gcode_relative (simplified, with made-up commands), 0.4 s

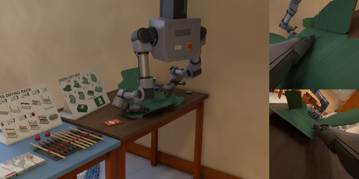R 411 -261 792, -6 27 -96, -20 94 27, 27, tips 56 104 74, 30 142 98, 5 150 106, -20 144 98, -44 122 86. L 240 114 754, 4 -33 -94, -8 94 -33, 31, tips 56 -104 75, 30 -144 96, 5 -155 100, -20 -145 95, -45 -123 84. Base. Camera -1866 1445 1707, 82 -50 -28, -53 -85 0

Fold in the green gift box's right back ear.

T1 G91 G1 X-58.0 Y20.2 Z-7.8 A1.0 B0.3 C2.6 S27.7
T2 G91 G1 X0.0 Y0.0 Z0.0 A0.0 B0.0 C0.0 S15.6
T2 M100 (middle) 0.0 1.3 0.7
T2 M100 (ring) -0.1 1.2 3.6
